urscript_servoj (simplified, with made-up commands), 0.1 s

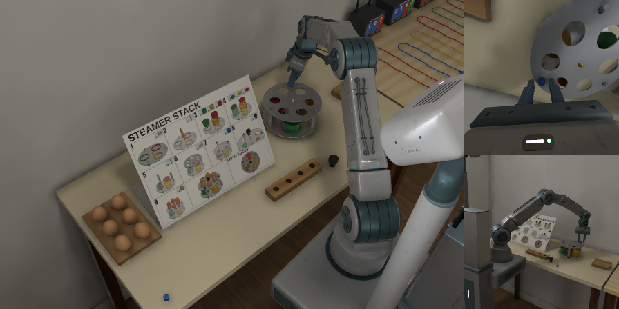R joints 39 46 2 72 8 56 -62, 592 -375 111, 17 5 -98, -35 94 -1, 30. Torso joints 535. Base. Camera -162 700 1187, 46 -48 -75, -72 -70 0
servoj([0.6868, 0.8034, 0.0407, 1.2567, 0.1378, 0.9801, -1.0846])
rq_move(186)
set_torso([0.535])
set_base([0.000, 0.000, 0.0000])

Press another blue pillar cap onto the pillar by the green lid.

servoj([0.6882, 0.7506, 0.0344, 1.2926, 0.1283, 0.9989, -1.0824])
